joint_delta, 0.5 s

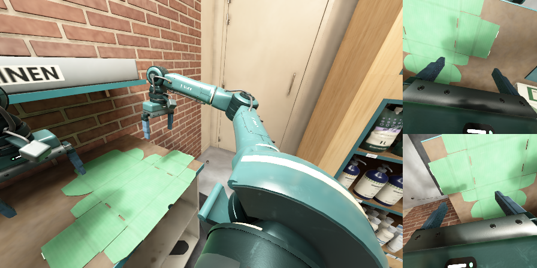R joints 113 69 -95 86 -79 101 -159, 468 -423 180, 8 9 -99, 3 100 9, 110. L joints 115 -3 -99 67 -67 85 -112, 476 -93 180, 8 -7 -99, 1 100 -7, 110. Torso joints 292. Base. Head -60 28. Camera 75 -80 428, 44 -77 -47, -87 -50 0

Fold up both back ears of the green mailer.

R500500500501500500501500 L500501500501500500500500 B502486497
